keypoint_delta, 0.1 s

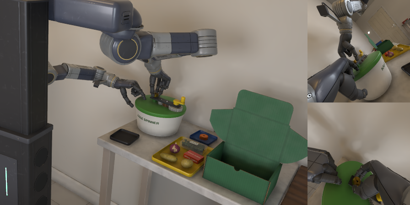R 77 536 1465, 1 100 -1, 58 0 81, 20, tips 17 27 124, 24 62 126, 7 61 126, -10 40 58, -21 40 52. L -2 592 1485, 63 75 -22, -70 67 25, 40, tips 15 -9 124, 15 -85 125, 6 -44 75, -10 -40 66, -21 -39 59. Base. Camera 1518, 5 37 93, 99 -12 0

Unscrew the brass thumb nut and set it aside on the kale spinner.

R501501498516499507480500492t497512497i498489497m500492497r500500500l500501499 L501508499505494497486515505t500499500i502519499m500500500r500500500l500500501 B500500500
